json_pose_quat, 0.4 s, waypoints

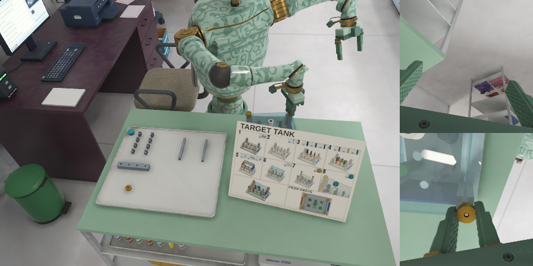R 483 13 112, 1 2 -100, -97 23 -1, 22. L 428 378 231, 38 0 -92, 0 100 0, 110. Base. Camera 1189 -738 1056, -62 28 -73, 49 87 -8
{"right": {"position": [0.483, 0.013, 0.112], "rotation": [0.011, -0.620, 0.784, 0.003], "gripper": 0.022}, "left": {"position": [0.428, 0.378, 0.231], "rotation": [0.196, -0.002, 0.981, -0.001], "gripper": 0.110}, "base": [0.000, 0.000, 0.000]}

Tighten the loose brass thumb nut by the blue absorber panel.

{"right": {"position": [0.484, 0.015, 0.112], "rotation": [0.013, -0.322, 0.947, 0.003], "gripper": 0.000}}
